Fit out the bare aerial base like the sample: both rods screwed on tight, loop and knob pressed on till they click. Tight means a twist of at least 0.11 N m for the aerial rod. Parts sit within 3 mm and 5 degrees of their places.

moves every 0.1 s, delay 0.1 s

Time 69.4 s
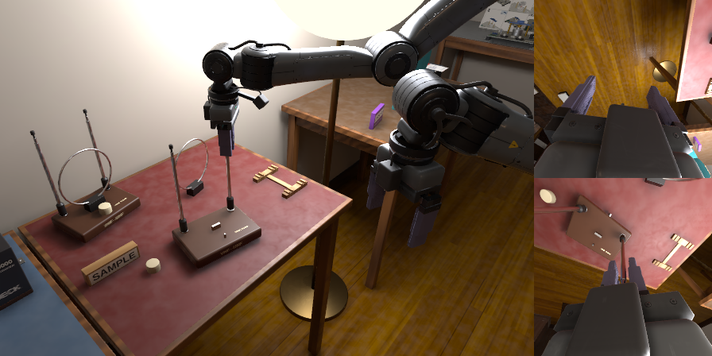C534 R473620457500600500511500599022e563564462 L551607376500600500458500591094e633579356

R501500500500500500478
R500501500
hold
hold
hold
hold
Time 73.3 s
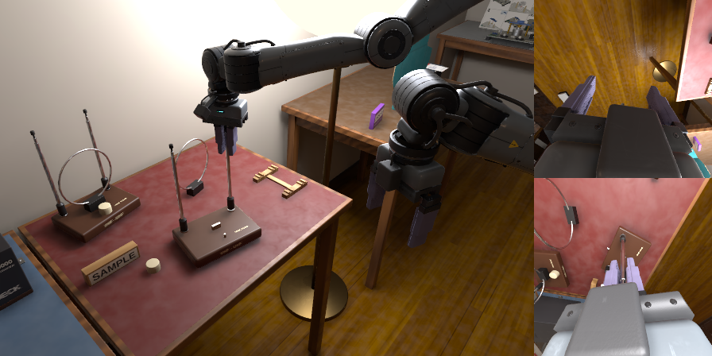C534 R473620457500600501598500483016e555553454 L551607376500600500458500591094e633579356

R500500500500449500500
R500500500500448500500
R500500500500448500500
R500500501500449500500
R500500500500449500500
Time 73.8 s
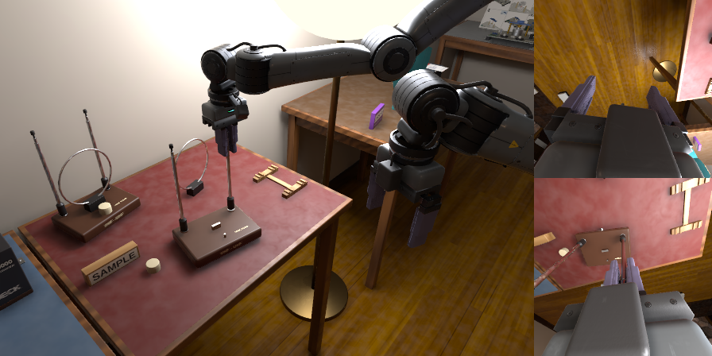C534 R473620456500600500568500573016e560561459 L551607376500600500458500591094e633579356

R500500500499449500500
R499500500499449500500
R500500500500449500500
R500500500500449500500
R500500500500449500500
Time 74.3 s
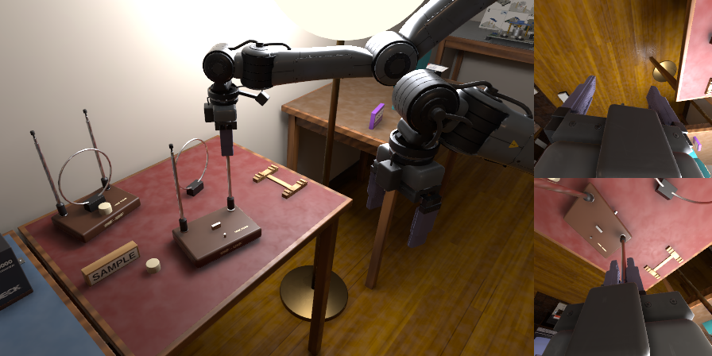C534 R473620457500600500477500597016e563564462 L550607376500600500458500591094e633579356

R499500500500449500500
R500500500500449500500
R500500500499448500500
R500500500500448500500
R500500500500449500500
